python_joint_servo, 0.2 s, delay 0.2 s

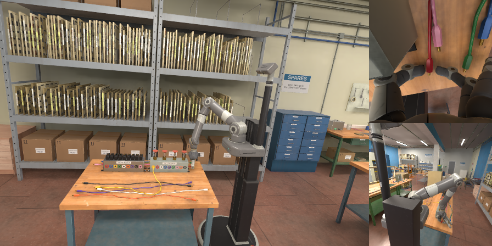R joints 62 60 28 123 98 -33 -23, 363 -238 9, -7 -5 -100, -27 -96 7, 22, tips 0 -24 158, 30 125 157, 0 22 160, -30 125 157. Torso joints 979. Base. Camera 830 1588 925, -18 -95 -24, -98 16 8
arm.servo_j([1.088, 1.055, 0.485, 2.155, 1.705, -0.584, -0.393])
arm.gripper.move(0.022)
arm.move_thumb(0.000, -0.024, 0.158)
arm.move_index(0.030, 0.125, 0.157)
arm.move_middle(0.000, 0.022, 0.160)
arm.move_ring(-0.030, 0.125, 0.157)
torso.move(0.979)
base.move(0.000, 0.000, 0.000)

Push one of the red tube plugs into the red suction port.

arm.servo_j([1.085, 1.060, 0.481, 2.155, 1.686, -0.579, -0.378])
arm.gripper.move(0.016)
arm.move_thumb(0.000, -0.019, 0.158)
arm.move_middle(0.000, 0.018, 0.160)
